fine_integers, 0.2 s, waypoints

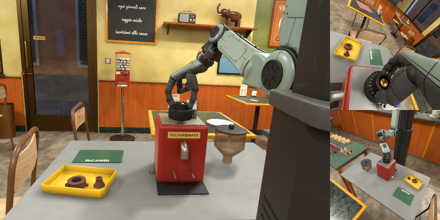R 471 247 277, 0 0 -100, 35 94 -1, 50, tips 19 22 149, 31 90 150, 8 90 150, -13 49 71. Camera -325 216 418, 97 11 -21, 12 -99 5
47056,24718,27663,-5627,-30880,72,4964,1940,2172,14881,3148,9048,14997,826,9043,14995,-1341,4944,7138

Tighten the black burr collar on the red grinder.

47067,24691,27768,-13732,-28273,44,3498,2151,4516,14381,2995,7911,14817,725,7897,14707,-1341,5090,6751
